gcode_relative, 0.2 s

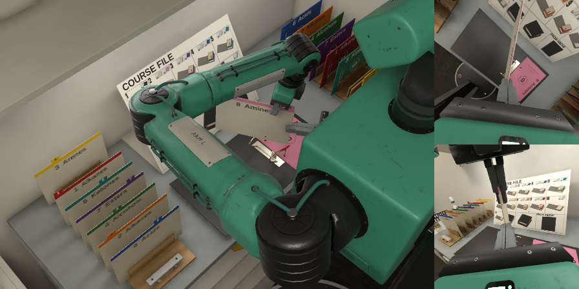R 376 -180 1032, 87 48 -9, 48 -88 0, 0. L 419 -157 1090, 17 10 -98, 48 -88 0, 0. Base. Camera -86 574 2086, 42 -43 -79, -72 -70 0

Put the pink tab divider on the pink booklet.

T1 G91 G1 X0.5 Y0.3 Z0.0
T2 G91 G1 X0.0 Y0.0 Z0.0 A0.0 B0.0 C0.0 S0.4
